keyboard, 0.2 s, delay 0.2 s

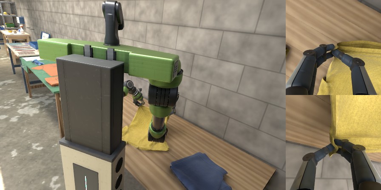R 260 697 1280, 14 92 37, -95 2 31, 0, tips 0 -4 142, 12 8 144, -12 6 144. L 20 689 1398, 18 86 48, 92 3 -39, 0, tips 0 5 141, 12 -6 144, -12 -5 144. Base. Camera 850, 3 39 92, 100 -7 0

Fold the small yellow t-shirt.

R> d1 r9 s7 i1 L> r8 s8 i1
